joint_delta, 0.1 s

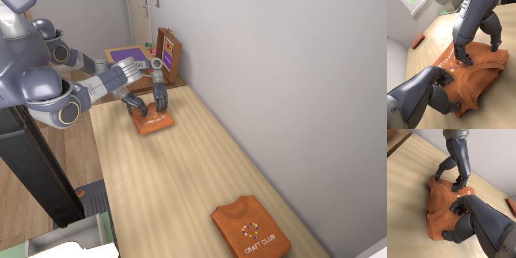R joints -39 83 -124 61 70 -81 134, 378 180 25, 0 0 -100, 92 -39 0, 55, tips 15 12 124, 21 82 125, 4 82 125, -13 83 121, -27 84 109. L joints 37 51 -61 56 80 -91 -94, 505 195 24, 0 0 -100, 23 97 -1, 56, tips 15 -12 124, 21 -82 126, 4 -82 125, -12 -82 122, -27 -84 109. Torso joints 561. Base. Camera 198 -840 828, 35 65 -68, 90 -44 4

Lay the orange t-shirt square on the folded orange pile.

R498491499490496505498501t500500500i500500501m500500500r500500500l500501501 L498496499491497505492499t500500500i500500500r499499500l500500500 B500500500
